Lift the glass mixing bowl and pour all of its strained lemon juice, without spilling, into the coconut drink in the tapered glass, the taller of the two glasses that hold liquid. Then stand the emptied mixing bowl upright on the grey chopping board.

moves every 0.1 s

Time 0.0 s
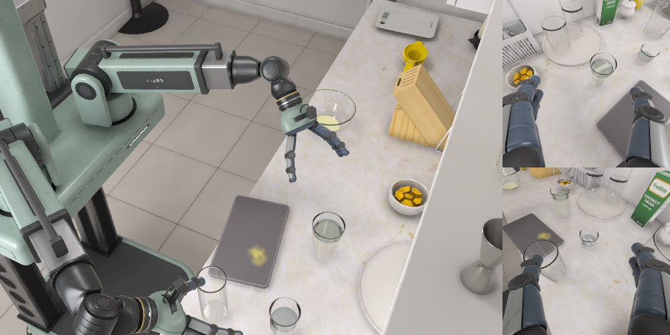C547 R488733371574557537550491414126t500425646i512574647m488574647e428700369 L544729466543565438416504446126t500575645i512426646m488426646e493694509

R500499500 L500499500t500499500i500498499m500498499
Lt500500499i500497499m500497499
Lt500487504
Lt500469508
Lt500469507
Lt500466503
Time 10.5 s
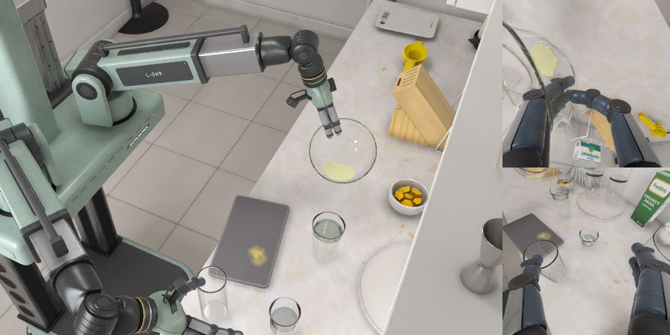C547 R488733371574557537550491414126t500425646i512574647m488574647e428700369 L555730500533594498483508598000t500487628i512474650m488474650e511679506

L508474452513515500500
L507476456512514500500
L506480462510512501500
L505482468508511501500
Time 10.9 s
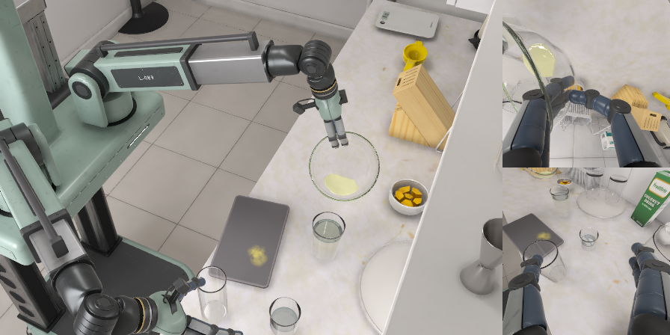C547 R488733371574557537550491414126t500425646i512574647m488574647e428700369 L558722485533594508501491600000t500486628i512473650m488474650e515672488

L504485475506508501500
L503488480505507500500
L502492487
hold
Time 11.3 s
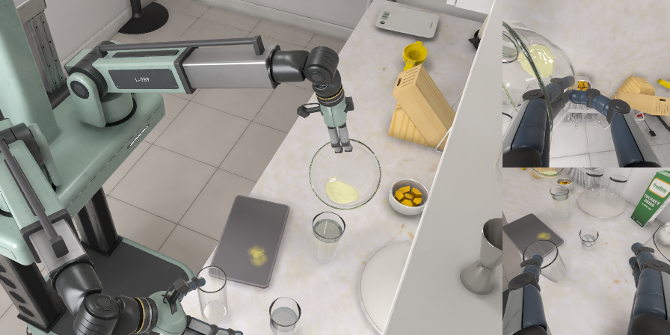C547 R488733371574557537550491414126t500425646i512574647m488574647e428700369 L559719477533594512509484598000t500487627i512473650m488474650e518669479

hold
hold
L499498501499500501500
hold
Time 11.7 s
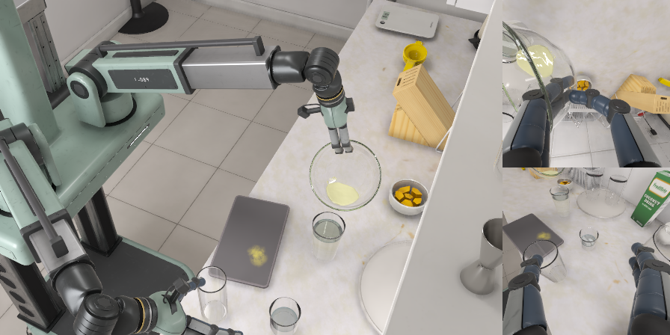C547 R488733371574557537550491414126t500425646i512574647m488574647e428700369 L560718476533594512510483598000t500486627i512473650m488474650e518669478

hold
L500498500
hold
hold
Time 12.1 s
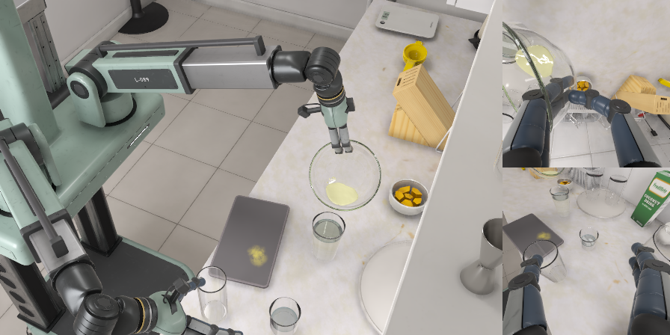C547 R488733371574557537550491414126t500425646i512574647m488574647e428700369 L560718477532594513510483598000t500486627i512473650m488473650e518668478

hold
L497496497502498496500
L495495494506497493500
L493494490509497492500
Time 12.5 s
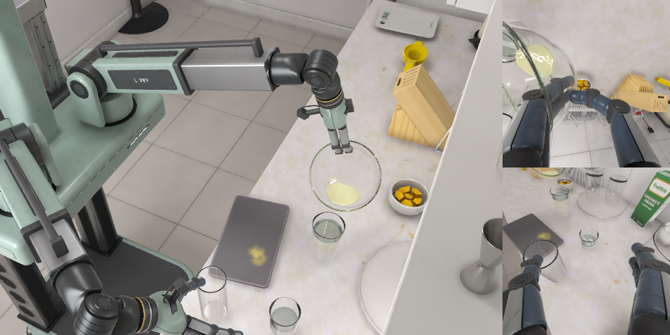C547 R488733371574557537550491414126t500425646i512574647m488574647e428700369 L559718476534593514509482598000t500487627i512473650m488474650e516669476

L493493488510498493500
L493493487510499494500
L493492487509499495500
L493492488509499495500
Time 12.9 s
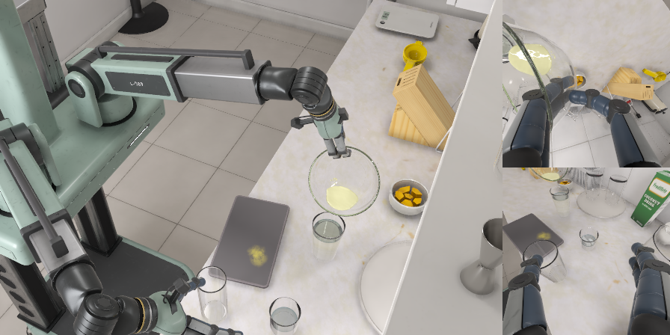C547 R488733371574557537550491414126t500425646i512574647m488574647e428700369 L557716472541587528504467594000t500486627i512473650m488473650e511670466

L494491489508500495500
L495492490508500495500
L495493491507500496500
L496494493506500497500
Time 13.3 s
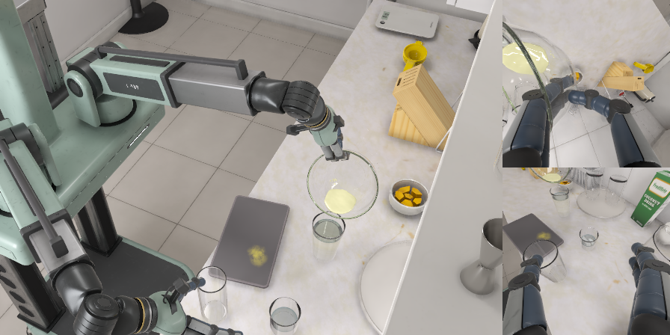C547 R488733371574557537550491414126t500425646i512574647m488574647e428700369 L556714468546581538502457590000t500486627i512473650m488473650e508671459

L496494494505500497500
L497494494504500497500
L497494494504500497500
L496495494504500497500
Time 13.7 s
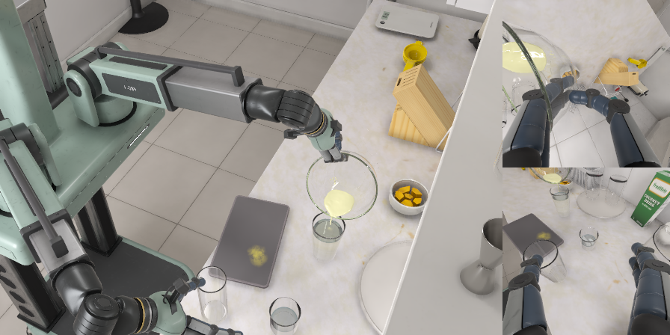C547 R488733371574557537550491414126t500425646i512574647m488574647e428700369 L555712466548577543500451587000t500487627i512473650m488473650e506672454

L496495494505499497500
L496495494505499497500
L497495494504500497500
L497495494504500497500
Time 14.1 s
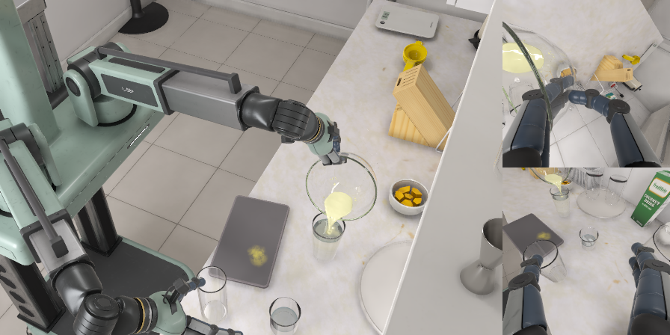C547 R488733371574557537550491414126t500425646i512574647m488574647e428700369 L554711464550572548498446584000t500486627i512472650m488473650e504673450

L496495494504500497500
L496494494505500497500
L496494494505500497500
L496495494505500497500
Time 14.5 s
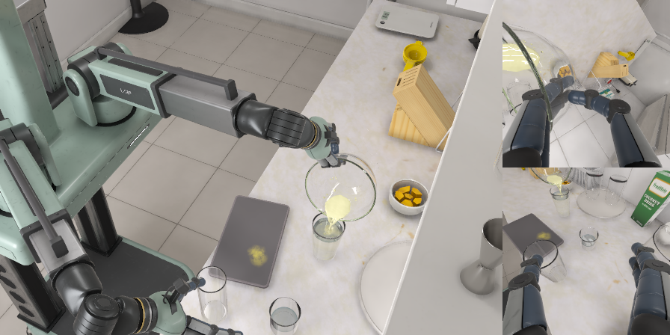C547 R488733371574557537550491414126t500425646i512574647m488574647e428700369 L552709462552567552497440580000t500486627i512472651m488473650e502675446

L496495494504500497500
L496495493504500497500
L496495492505500497500
L495495492506499496500
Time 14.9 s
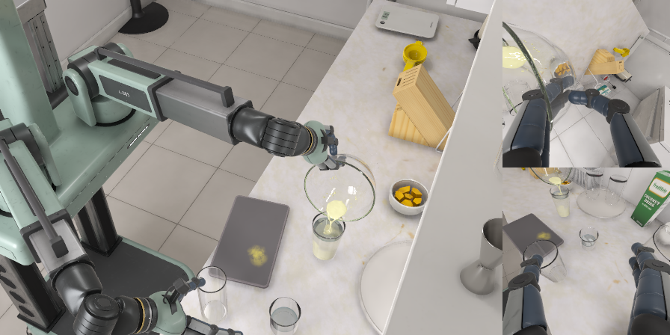C547 R488733371574557537550491414126t500425646i512574647m488574647e428700369 L551708459554562556495436577000t500486626i512472651m488473650e500676442

L495495491507499496500
L494494490507500496500
L494494489507500495500
L494494488508500495500
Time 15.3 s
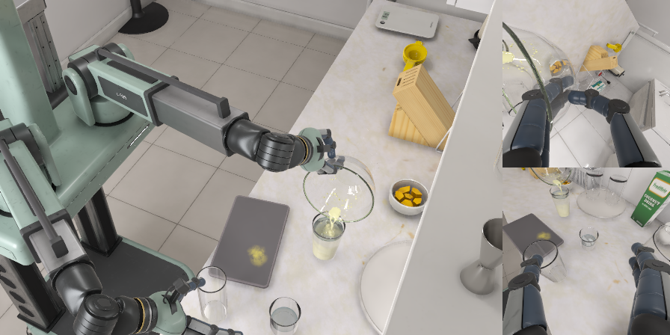C547 R488733371574557537550491414126t500425646i512574647m488574647e428700369 L550707456557555562491430570000t500485626i512472651m488472650e498679436

L493495487509500495500
L493495487509500495500
L493495487508500495500
L493495487508500495500
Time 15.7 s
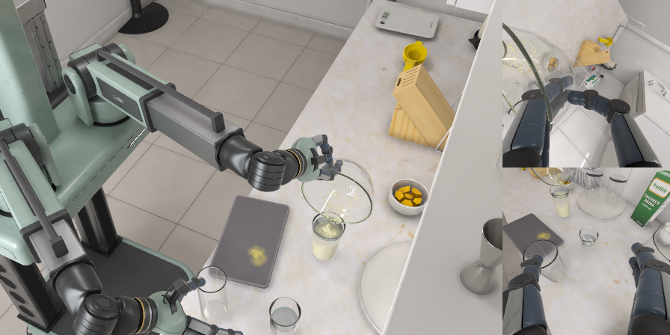C547 R488733371574557537550491414126t500425646i512574647m488574647e428700369 L548705451560544567487423562000t500485626i512471651m488472650e495683429

L493496487508500495500
L493497488508500495500
L494497489507499495500
L495497490507499495500
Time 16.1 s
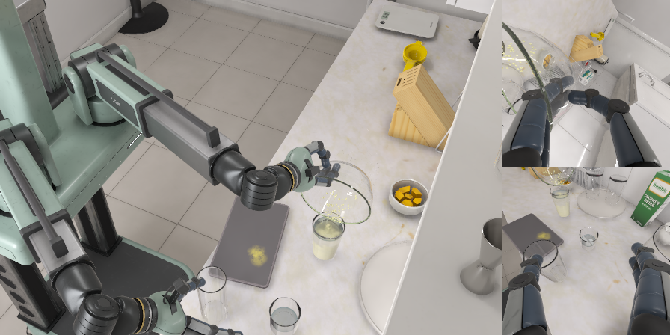C547 R488733371574557537550491414126t500425646i512574647m488574647e428700369 L546704448561535571483418555000t500486626i512472651m488472650e492687423

L495498490507500496500
L495498491506500496500
L495498492506500497500
L496498492505500496500
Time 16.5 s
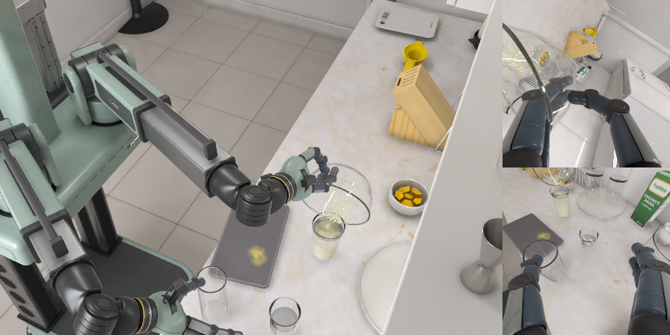C547 R488733371574557537550491414126t500425646i512574647m488574647e428700369 L544704444562526574479415548000t500485626i512471651m488472650e490691418

L496499493505500497500
L496499494505500497500
L496499494505500497500
L497499495504500497500
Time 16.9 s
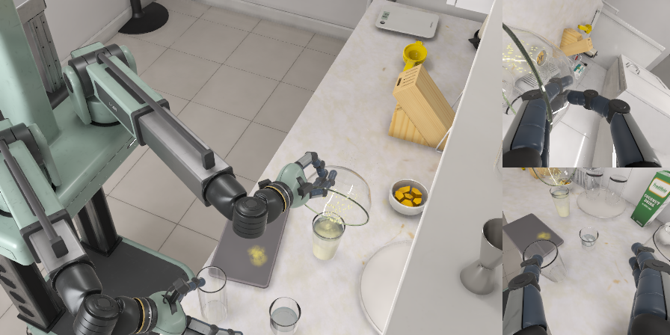C547 R488733371574557537550491414126t500425646i512574647m488574647e428700369 L543703441563519575476412542000t500485626i512471651m488472650e489694415

L497499495504500497500
L498499496503500498500
L498499496503500498500
L498498497502500498500
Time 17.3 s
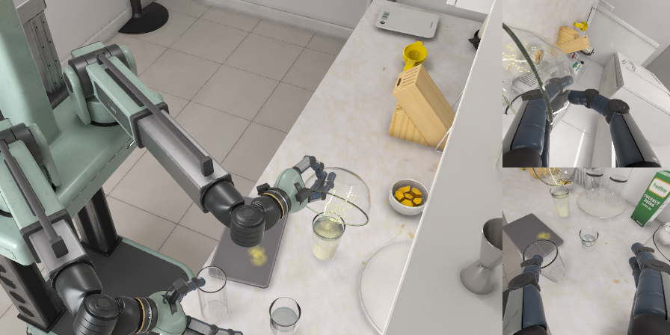C547 R488733371574557537550491414126t500425646i512574647m488574647e428700369 L542704439563514576474411538000t500485626i512471651m488472650e488697413

L498499497502500498500
L498498498
L499499499501500499500
L499498500501500499500
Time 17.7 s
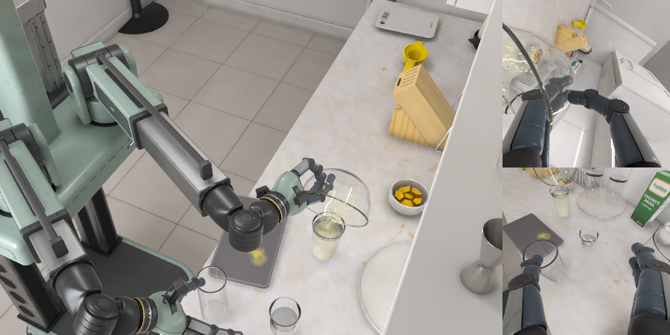C547 R488733371574557537550491414126t500425646i512574647m488574647e428700369 L541703438564512576473411536000t500485626i512471651m488472650e488698412

hold
hold
L500499500
hold
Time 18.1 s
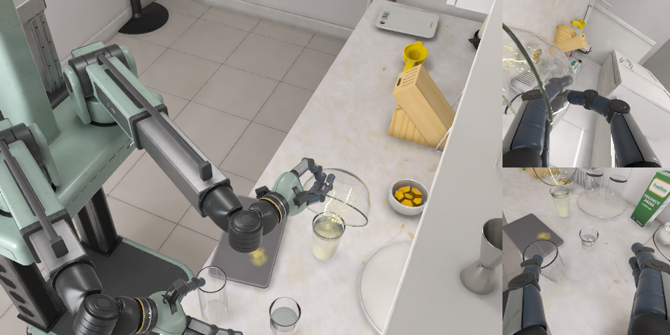C547 R488733371574557537550491414126t500425646i512574647m488574647e428700369 L541703438564511576473411536000t500484626i512471651m488472650e488698412

hold
hold
hold
hold
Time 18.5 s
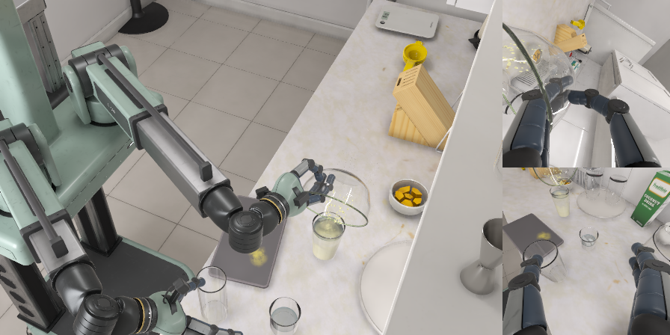C547 R488733371574557537550491414126t500425646i512574647m488574647e428700369 L541704438564511576473411536000t500485626i512471651m488472650e488698412

L499498502
hold
hold
hold
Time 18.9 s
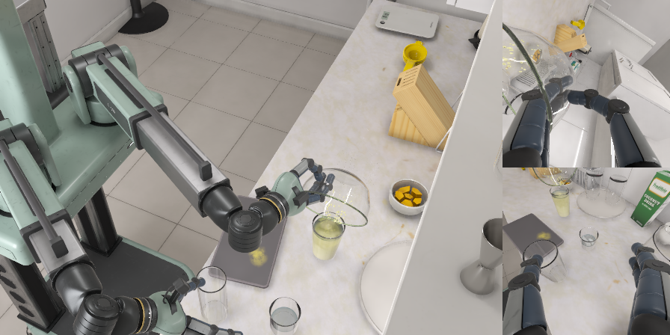C547 R488733371574557537550491414126t500425646i512574647m488574647e428700369 L541704438564511576473411536000t500485626i512471651m488472650e488698412

hold
L503499507496500501500
L506499514491500503500
L510499522486500506500
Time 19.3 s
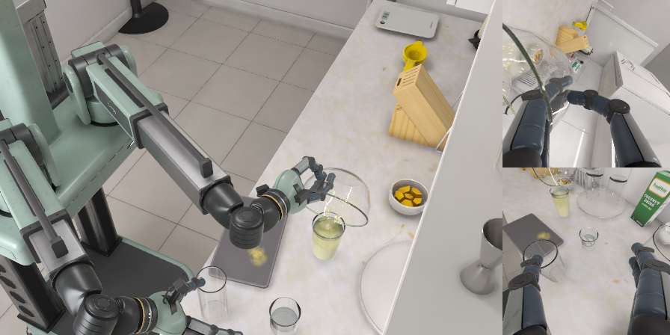C547 R488733371574557537550491414126t500425646i512574647m488574647e428700369 L542704440563515576475412539000t500485626i512471651m488472650e488696414

L512500526483500508500
L513500529481500509500
L514500530480500509500
L514500531480500510500
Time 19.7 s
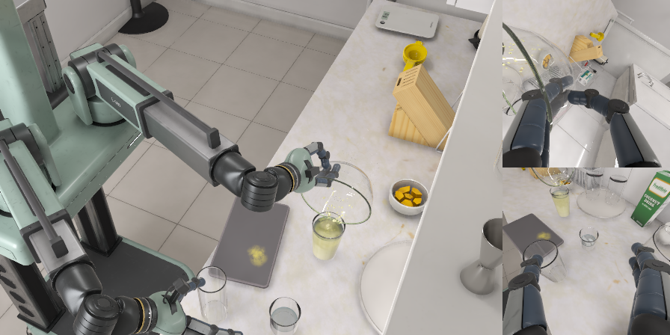C547 R488733371574557537550491414126t500425646i512574647m488574647e428700369 L546705449561538570483420558000t500485626i512471651m488472650e493686425

L514500530480500510500
L512500529479500510500
L509501527479501510500
L500503521480501510500
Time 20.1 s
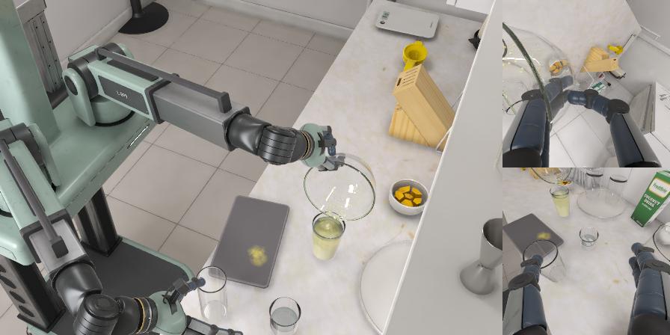C547 R488733371574557537550491414126t500425646i512574647m488574647e428700369 L551706459555561558492435576000t500485626i512471651m488472650e499675440

L491504514480502510500
L483506508480503511500
L479509505480504511500
L477512505481504512500
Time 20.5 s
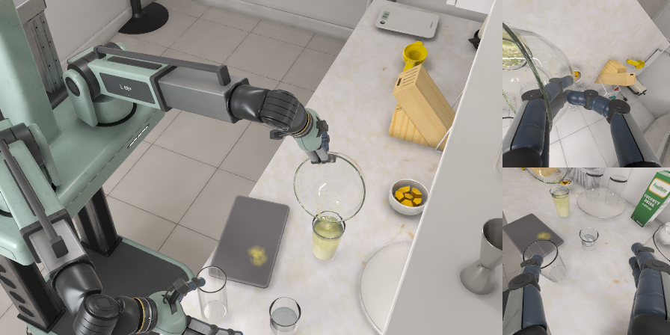C547 R488733371574557537550491414126t500425646i512574647m488574647e428700369 L546709462547579540502454589000t500485625i512471651m488472650e499669453

L476514504481504512500
L476516504481503512500
L476518504480503512500
L476520504480503512500
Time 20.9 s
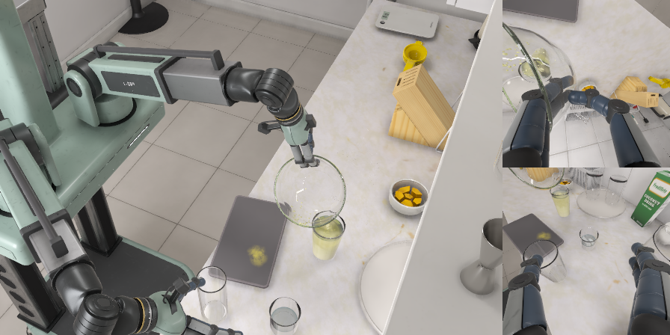C547 R488733371574557537550491414126t500425646i512574647m488574647e428700369 L537716463537591519511476596000t500486626i512472650m488473650e496669465

L476522504480504512500
L476525504480504512500
L476527504480504512500
L476529504480503512500
